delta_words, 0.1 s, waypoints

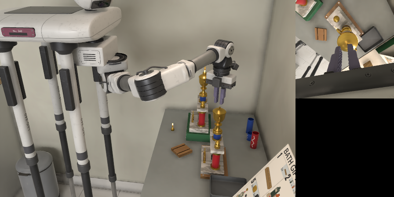R 288 530 1058, 1 100 0, 77 -1 -64, 15. Base. Camera 856, -1 44 90, 100 3 0

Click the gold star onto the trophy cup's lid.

R left 26 down 20 away 46 tipaway 2 ccw 5 tipright 1 B500500500
